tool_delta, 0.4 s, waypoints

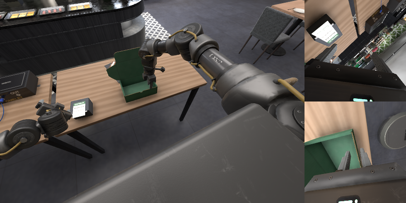R -17 632 571, 0 100 0, 36 0 -93, 30. L -490 512 313, -60 49 63, -62 -78 2, 106. Base. Head -26 56. Camera 750, 0 83 56, 100 0 0

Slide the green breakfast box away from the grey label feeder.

R501502524500500500497 L500500500
